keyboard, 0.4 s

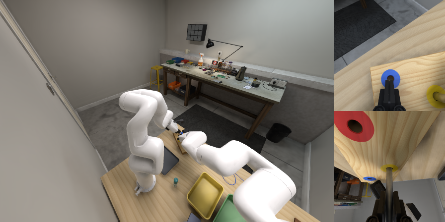R 117 719 578, -31 72 62, -90 0 -44, 11. L 102 762 672, 61 79 6, 9 0 -100, 0. Camera 821, 0 62 78, 100 0 0

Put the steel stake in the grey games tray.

R> r22 x11
